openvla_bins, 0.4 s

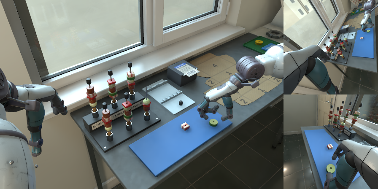R 309 106 1035, -2 95 31, -99 -7 14, 31, tips 24 22 136, 24 93 137, 9 54 93. L -242 87 639, 3 78 62, -15 62 -77, 119, tips 22 14 152, 30 -130 154, 6 -130 154. Base. Camera 1576, -3 -78 -62

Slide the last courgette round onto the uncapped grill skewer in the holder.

126 144 140 128 128 128 51 128 130 128 128 124 128 128 128 128 128 128 128 128 128 128 255 128 128 128 128 128 128 128 128 128 128 128 128
